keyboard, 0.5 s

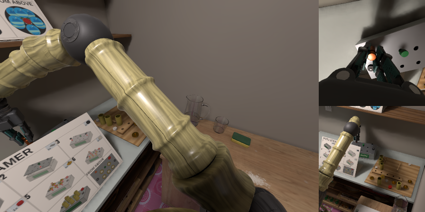R -626 427 363, -1 100 -1, 80 1 60, 18. Base. Camera 570, 0 56 83, 100 0 0

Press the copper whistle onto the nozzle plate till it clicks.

> a1 f6 x18
